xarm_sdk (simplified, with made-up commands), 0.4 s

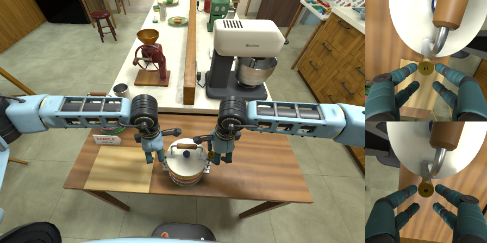R 382 -101 168, 0 0 -100, 98 21 0, 29, tips 18 -23 131, 19 23 132, -19 20 130, -19 -20 130. L 372 115 169, 0 0 -100, -98 -21 0, 29, tips 19 23 131, 19 -23 131, -19 -20 130, -19 20 130. Base. Head 4 53. Camera 128 5 683, 60 4 -80, 6 -100 0
right.set_servo_cartesian([382.3, -100.8, 168.1, -179.9, 0.1, 102.2])
right.set_gripper_position(224)
right.move_thumb(18.3, -22.5, 130.9)
right.move_index(18.6, 23.1, 131.5)
right.move_middle(-18.6, 19.9, 129.9)
right.move_ring(-18.6, -20.4, 130.0)
left.set_servo_cartesian([372.5, 115.2, 168.8, 179.9, 0.1, -77.7])
left.set_gripper_position(222)
left.move_thumb(18.8, 22.5, 130.8)
left.move_index(18.6, -22.9, 131.0)
left.move_middle(-18.6, -20.1, 130.4)
left.move_ring(-18.6, 19.9, 130.0)
base.move(0.0, 0.0, 0.0)
head.move(3.7, 52.7)

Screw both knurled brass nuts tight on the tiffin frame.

right.set_servo_cartesian([394.1, -93.8, 168.1, -179.9, 0.1, 145.3])
right.set_gripper_position(53)
right.move_thumb(18.5, -14.8, 129.6)
right.move_index(18.6, 12.7, 128.6)
right.move_middle(-18.6, 13.0, 129.0)
right.move_ring(-18.6, -13.2, 129.2)
left.set_servo_cartesian([361.0, 108.5, 169.2, 179.8, 0.1, -34.6])
left.set_gripper_position(163)
left.move_thumb(17.8, 19.8, 130.8)
left.move_index(18.6, -19.2, 131.1)
left.move_middle(-18.6, -17.3, 130.8)
left.move_ring(-18.6, 19.6, 130.5)
head.move(3.6, 52.6)
